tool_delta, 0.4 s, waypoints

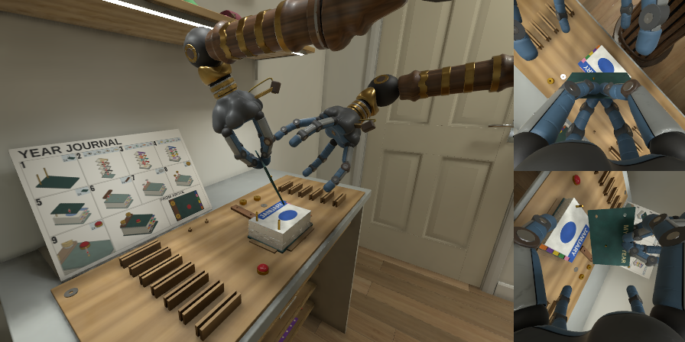R 122 159 618, -77 62 -17, -56 -51 65, 186, tips 0 -103 179, 103 0 179, 0 102 179, -103 0 179. L 10 153 584, 43 90 9, 73 -29 -61, 5, tips 0 13 178, 11 1 178, -1 -12 178, -12 -1 178. Base. Camera 1168, 0 30 95, 100 1 0

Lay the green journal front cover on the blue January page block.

R504502521497514486501t500500499i499500500m500500500r500500500 L534527515496510483495t500488493i481498488m503517489r518504489 B500500500
